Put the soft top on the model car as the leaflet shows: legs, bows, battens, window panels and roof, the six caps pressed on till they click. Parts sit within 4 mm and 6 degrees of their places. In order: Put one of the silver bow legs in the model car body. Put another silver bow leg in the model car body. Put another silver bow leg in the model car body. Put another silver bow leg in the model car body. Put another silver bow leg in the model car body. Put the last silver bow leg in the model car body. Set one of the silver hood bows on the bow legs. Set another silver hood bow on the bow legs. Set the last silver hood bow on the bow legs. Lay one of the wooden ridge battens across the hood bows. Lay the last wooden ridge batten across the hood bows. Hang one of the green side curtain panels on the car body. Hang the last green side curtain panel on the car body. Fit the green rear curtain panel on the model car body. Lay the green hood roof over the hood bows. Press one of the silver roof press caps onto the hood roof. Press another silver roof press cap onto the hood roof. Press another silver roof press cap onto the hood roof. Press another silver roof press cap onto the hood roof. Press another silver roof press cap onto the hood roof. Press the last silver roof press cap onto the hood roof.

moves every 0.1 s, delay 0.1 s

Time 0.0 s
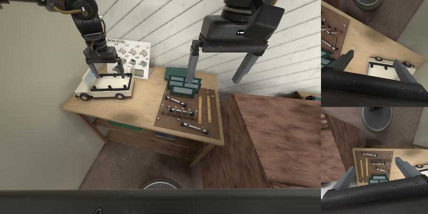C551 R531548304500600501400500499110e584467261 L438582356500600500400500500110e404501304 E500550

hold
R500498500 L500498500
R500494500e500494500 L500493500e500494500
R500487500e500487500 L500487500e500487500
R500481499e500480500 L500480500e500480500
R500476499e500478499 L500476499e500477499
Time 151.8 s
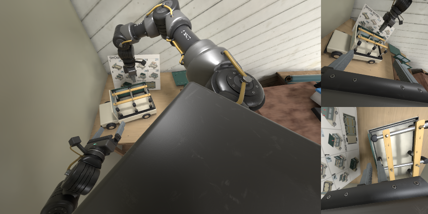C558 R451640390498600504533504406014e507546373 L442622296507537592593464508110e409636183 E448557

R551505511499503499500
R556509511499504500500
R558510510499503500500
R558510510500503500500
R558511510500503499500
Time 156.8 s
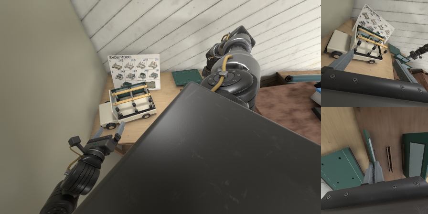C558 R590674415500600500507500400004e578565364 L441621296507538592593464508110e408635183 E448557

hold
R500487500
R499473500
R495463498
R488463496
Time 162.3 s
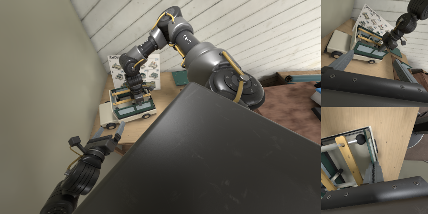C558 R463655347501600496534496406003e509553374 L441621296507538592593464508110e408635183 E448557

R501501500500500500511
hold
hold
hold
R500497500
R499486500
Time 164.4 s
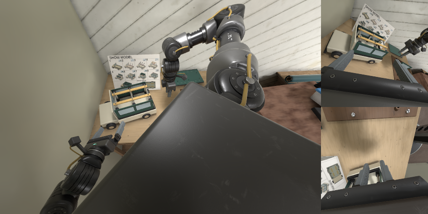C558 R512646362500600498524498403030e566550371 L441621296507538592593464508110e408635183 E448557

R555512517501504500500
R555512517501504500500
R554512517501504500500
R555513517501504500500
R554513518501503499500
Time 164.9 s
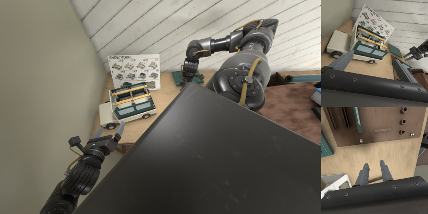C558 R540652371500600499518499402030e591556356 L441621296507538592593464508110e408635183 E448557

R554513517501503499500e526507474
R554513517501504500500
R554513517501504500500
R553513516501503499500
R549513516501503500500
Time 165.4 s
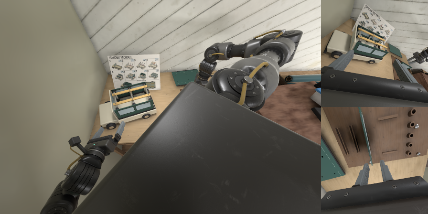C558 R568659380500600499512499401030e605558344 L441621296507538592593464508110e408636183 E448557

R537512512501503500500
R525511508
R511507503
R503502501
hold
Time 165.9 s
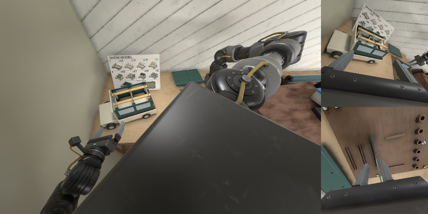C558 R584665385500600500508500400030e606558341 L441621296507538592593464508110e408636183 E448557

R500499500
hold
R505502501
R513505501e502503497
R523507501e504503494
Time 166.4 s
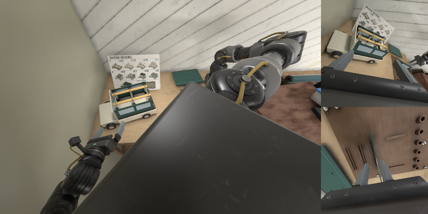C558 R585665385500600500508500400030e606558341 L441621296507538592593464508110e408636183 E448557

R532507501e505503493
R532509501500501500500
R522511502
R511513502
R503514501
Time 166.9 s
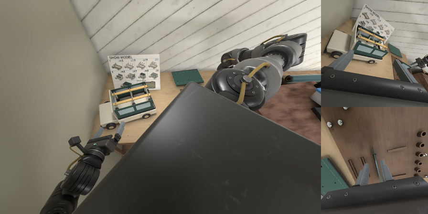C558 R598670386500600500507500400030e607560340 L441621296507538592593464508110e408635183 E448557

R501512500
hold
hold
hold
R500500499500500500470
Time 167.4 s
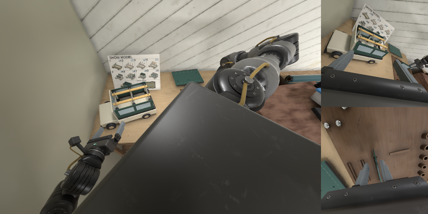C558 R599674386500600500507500400030e606561342 L441621296507538592593464508110e408635183 E448557

hold
hold
hold
hold
hold
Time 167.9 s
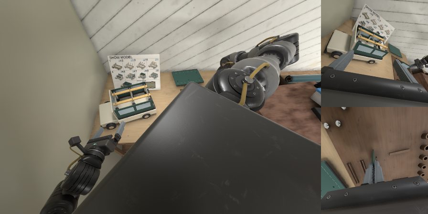C558 R599674386500600500507500400003e606561342 L441621296507538592593464508110e408635183 E448557

hold
hold
R499487500
R499474500
R495463499500498500500
R489462498500495500500
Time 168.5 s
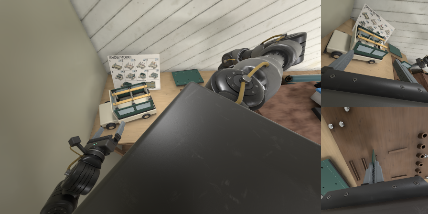C558 R599668386500600500507500400003e607559340 L441621296507538592593464508110e408635183 E448557

R478469498500490500500e506493493
R467480498499486500500
R459489498499483500500
R456494498499481500500
R454495497499480500500
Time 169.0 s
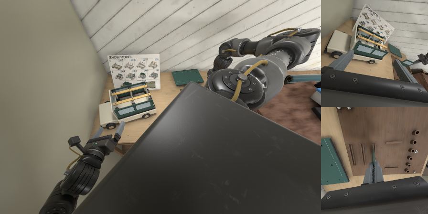C558 R585655385501600500528500404003e609555338 L441621296507538592593464508110e408635183 E448557

R455495497499480500500
R455495496499481500500
R455495497500481501500
R455495497500480501500
R455495498499480500500
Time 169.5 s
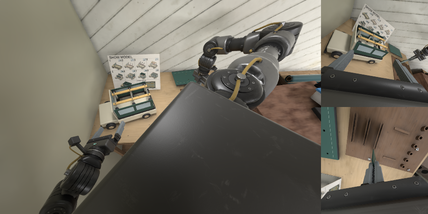C558 R562653384501600500560499420003e601554348 L441621296507538592593464508110e408635183 E448557

R455495497499481500500
R455495497499481500500
R455495497500481500500
R455495497500480500500
R456495498500480500500
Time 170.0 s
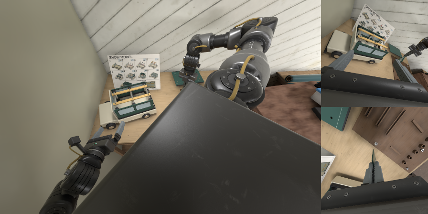C558 R539651383502600500583498444003e589554359 L441621296507538592593464508110e408635183 E448557

R456495498499481500500e464497522
R455495497499481500500e461496521 Le501499499
R455495497500481500500
R456495497500481500500
R455495498500481500500
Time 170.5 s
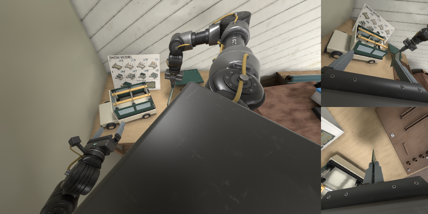C558 R517649382502600500597498476003e570554369 L441621296507538592593464508110e408635183 E448557

R455495498500480500500
R455495497500480500500
R455495497500481500500
R456495497500481500500
R457496498500481499500e455494505
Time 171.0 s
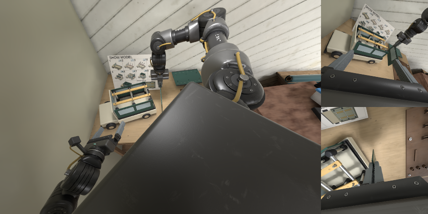C558 R494646380503600501599497510003e549553375 L441621296507538592593464508110e408635183 E448557

R460498498500483499500
R469501498500487500500
R479503498500491501500
R490502499500495501500
R497501500500498500500
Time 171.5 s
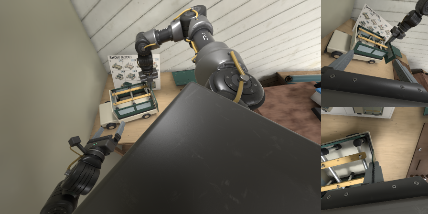C558 R478647380503600502594496534003e532552377 L442621296507538592593464508110e409635183 E448557

hold
hold
hold
R503489500500499500500
R507479500500497500500e509483500
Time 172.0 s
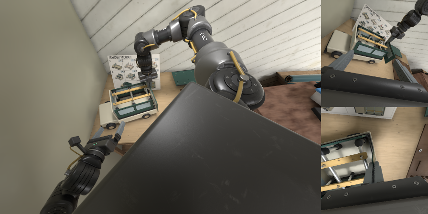C558 R478647380504600502594496535003e530552377 L442621296507538592593464508110e408635183 E448557

R515479500500493500500e517482500
R525489500499489500500e524488499
R536501501499485500500
R542509503499482500500
R546515503499481500500
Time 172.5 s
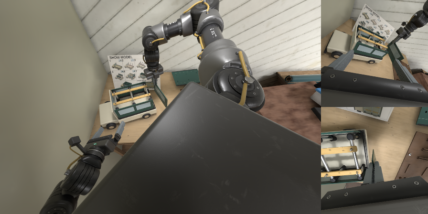C558 R490641380503600502586497551003e541547376 L442621296507537592593464508110e408635183 E448557

R547515502499480501500
R546514502500480501500
R546513502500480500500
R546514502499480500500
R546514502499480500500
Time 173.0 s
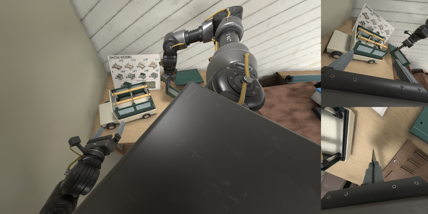C558 R513648382502600502563497578003e563551372 L441621296507538592593464508110e408635183 E448557

R546515502499480500500
R547514502500480500500
R546514502500480500500
R547514501500480500500
R545514502499480500500
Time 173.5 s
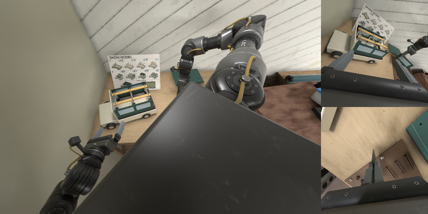C558 R536656383501600502532498595003e582555363 L441621296507538592593464508110e408635183 E448557

R546514502499480500500
R544515502499480500500
R542516501499482500500
R534514501500486500500
R523511501500490500500
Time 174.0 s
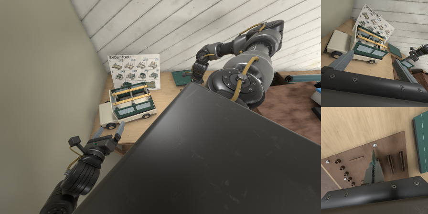C558 R558664384500600500499500600003e594556354 L441621296507538592593464508110e408635183 E448557

R511506500
R503502501
hold
hold
R500500499500499500500
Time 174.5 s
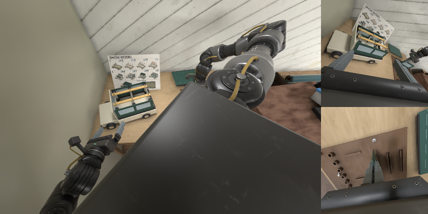C558 R563666384500600500493500600003e596556352 L441621296507538592593464508110e408635183 E448557

hold
hold
hold
R500503500
R501506500500501500500
R501509500
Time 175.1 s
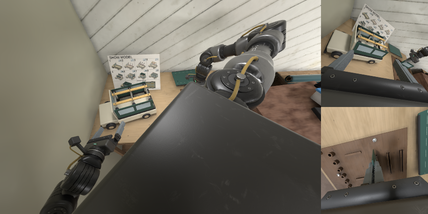C558 R563667384500600500492500600003e596556353 L441621296507538592593464508110e408635183 E448557

R500509500
R500509500
R500509500e494499506
R500509499e494498506
R500507499e494499505
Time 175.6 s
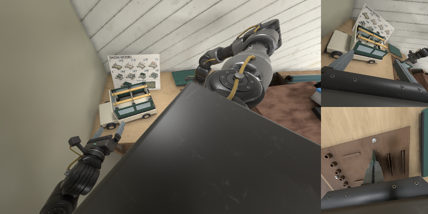C558 R563672384500600500493500600003e593556355 L441621296507538592593464508110e408635183 E448557

R500504500
hold
hold
hold
R500500500500500500527
hold
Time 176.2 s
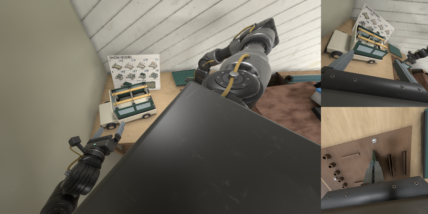C558 R563674384500600500493500600003e591556357 L441621296507538592593464508110e408635183 E448557

hold
hold
hold
hold
R500494499
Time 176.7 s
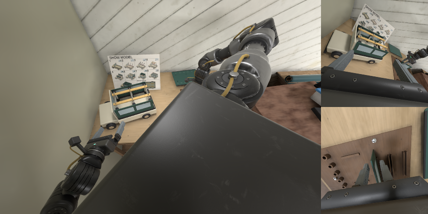C558 R563674384500600500493500600030e591556357 L441621296507538592593464508110e408635183 E448557

R500485499
R501475500
R502469500
R507471500
R514481500
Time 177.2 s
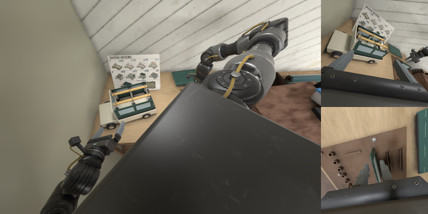C558 R564664384500600500493500600030e596554352 L441621296507538592593464508110e408635183 E448557

R522494501
R530505503500499499500
R529510503
R522511502
R512508501
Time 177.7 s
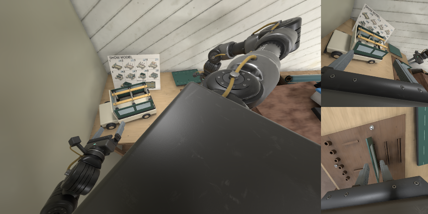C558 R576663385500600500492500600030e601552347 L441621296507538592593464508110e408635183 E448557

hold
hold
hold
hold
R502506500
R504512499
